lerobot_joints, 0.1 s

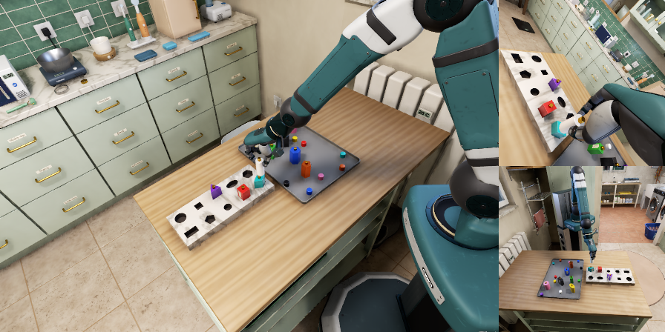R joints 33 22 123 -3 -6, 492 -292 922, -3 -3 -100, 88 -48 -1, 10, tips 16 28 124, 16 64 125, 6 44 66. Torso joints 620. Base. Camera 438 335 1550, 9 -69 -72, -100 -4 -9
{"j1.pos": 33.3, "j2.pos": 22.2, "j3.pos": 123.0, "j4.pos": -2.6, "j5.pos": -6.1, "grip.pos": 11, "thumb_x.pos": 15.5, "thumb_y.pos": 28.4, "thumb_z.pos": 124.4, "index_x.pos": 15.6, "index_y.pos": 63.7, "index_z.pos": 125.4, "middle_x.pos": 6.4, "middle_y.pos": 43.8, "middle_z.pos": 66.5, "t1.pos": 620.0, "forward.pos": 0.0, "left.pos": 0.0, "turn_left.pos": 0.0}

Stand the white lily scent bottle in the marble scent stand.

{"j1.pos": 26.6, "j2.pos": 27.6, "j3.pos": 117.2, "j4.pos": -2.4, "j5.pos": -5.8, "grip.pos": 0, "thumb_x.pos": 16.3, "thumb_y.pos": 36.0, "thumb_z.pos": 122.7, "index_x.pos": 16.4, "index_y.pos": 57.2, "index_z.pos": 123.6, "middle_x.pos": 6.3, "middle_y.pos": 43.8, "middle_z.pos": 66.3, "t1.pos": 620.0, "forward.pos": 0.1, "left.pos": 0.0, "turn_left.pos": 0.0}
